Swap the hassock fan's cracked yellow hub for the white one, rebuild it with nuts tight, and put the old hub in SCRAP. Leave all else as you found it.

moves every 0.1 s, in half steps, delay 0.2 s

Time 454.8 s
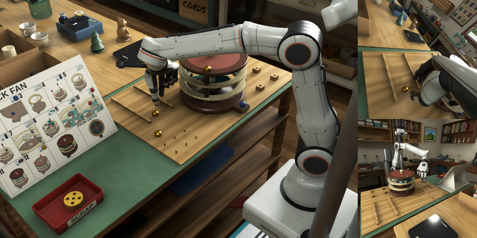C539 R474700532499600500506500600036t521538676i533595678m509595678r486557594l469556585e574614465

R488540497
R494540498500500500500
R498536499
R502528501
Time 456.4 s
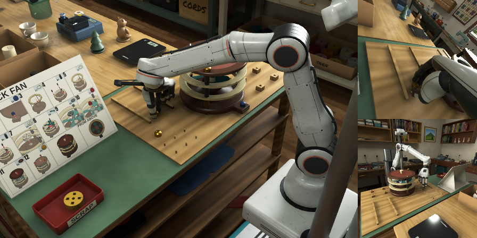C539 R472715531500600500506500600018t522548675i534587677m509587677r486557590l470556581e567616466

R502484501t500502500i500499501r500501496l500501497
R504468501500498500500i500499500r499501497l500501497
R505448504500494500500t500503499m500497499r499501497
R508430509500488500500t500504499i499498499r499501498l500501498
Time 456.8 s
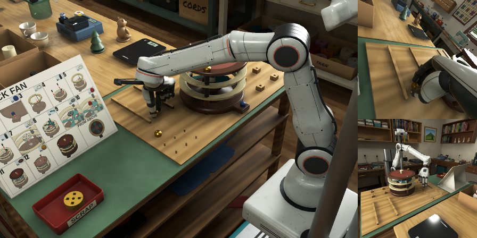C539 R472712531500600500506500600018t522547676i534587678m509586678r486558585l470558576e569616466

R514410517500476500500r500502498
R521398523498468499500t500505499m500497499r500502498l500501498
R521394527500464500500t500506499i500498500m500496499r500501497
R521398527500464500500i500497500r500501497
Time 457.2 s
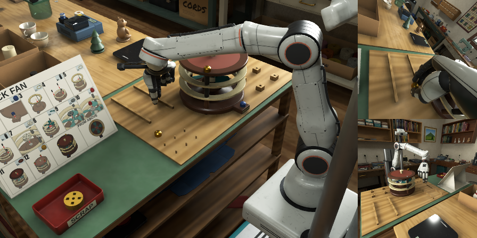C539 R474694534500600500489500599017t522547676i533587677m509586677r486559582l469559574e578613464

R525398530499462502500t500507498i500496499r499502498l500500499
R529402537499460502500m500495498
R535410545500458500500t500509498i499496499m500494498
R542420556502456501500
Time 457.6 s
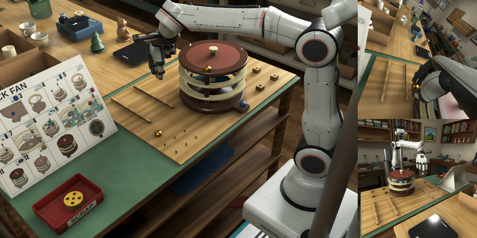C539 R479672541500600499461501592017t522548676i534586678m509585678r485561580l469559573e587611462

R551438569501456502500
R556454579499458502500
R559474584500460500500
R562488587500460500500
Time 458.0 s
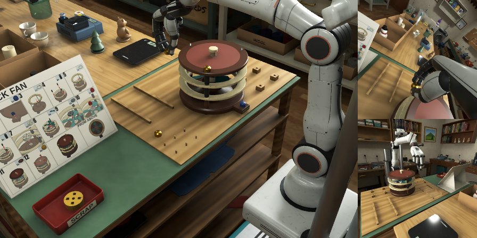C539 R489658556500600499432500574016t522548677i533586678m509585678r485561580l469559573e589611465

R561500584500460500500
R560506582500458500500
R550510571500466500500
R538514555500478500500
